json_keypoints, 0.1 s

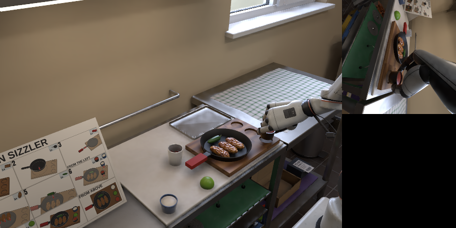R 500 -277 78, 56 -33 -76, 50 87 0, 29, tips 22 32 176, 22 101 178, 9 64 89, -14 61 79, -31 59 72. Base. Camera -54 759 798, 64 -58 -50, -67 -75 0
{"arm": {"points": [432.7, -238.0, 170.0, 487.5, -298.3, 78.6, 512.0, -256.1, 78.4], "thumb": [21.7, 32.5, 176.4], "index": [21.6, 100.8, 177.8], "middle": [9.1, 64.4, 88.8], "ring": [-14.2, 61.3, 79.3], "little": [-31.1, 59.3, 72.0]}, "base": [0.0, 0.0, 0.000]}

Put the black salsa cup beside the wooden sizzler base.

{"arm": {"points": [433.9, -236.1, 165.0, 491.9, -289.2, 72.8, 508.9, -260.0, 72.9], "thumb": [24.6, 63.8, 167.5], "index": [25.8, 70.8, 168.9], "middle": [9.1, 63.6, 89.6], "ring": [-14.4, 61.8, 78.9], "little": [-30.6, 59.3, 72.1]}, "base": [-0.1, -0.2, 0.000]}
